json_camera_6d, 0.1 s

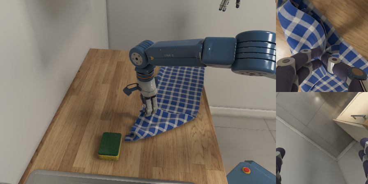R 524 -483 1366, -6 84 54, -79 30 -54, 126, tips 0 -75 146, 12 74 147, -12 74 147. L 38 68 892, 9 80 60, -37 -53 76, 0, tips 0 8 146, 12 -8 147, -12 -7 148. Camera 646, 2 -80 -60
{"right": {"position": [0.524, -0.483, 1.366], "rotation": [0.615, 0.462, -0.639, -0.786, 0.296, -0.543], "gripper": 0.126, "thumb": [0.000, -0.075, 0.146], "index": [0.012, 0.074, 0.147], "middle": [-0.012, 0.074, 0.147]}, "left": {"position": [0.038, 0.068, 0.892], "rotation": [-0.923, 0.290, -0.252, -0.373, -0.528, 0.763], "gripper": 0.000, "thumb": [0.000, 0.008, 0.146], "index": [0.012, -0.008, 0.147], "middle": [-0.012, -0.007, 0.148]}}

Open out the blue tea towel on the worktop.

{"right": {"position": [0.523, -0.483, 1.367], "rotation": [0.615, 0.462, -0.639, -0.786, 0.296, -0.543], "gripper": 0.126, "thumb": [0.000, -0.075, 0.146], "index": [0.012, 0.074, 0.147], "middle": [-0.012, 0.074, 0.147]}, "left": {"position": [0.038, 0.068, 0.893], "rotation": [-0.923, 0.291, -0.250, -0.373, -0.526, 0.764], "gripper": 0.000, "thumb": [0.000, -0.004, 0.141], "index": [0.012, 0.000, 0.143], "middle": [-0.012, 0.003, 0.143]}}
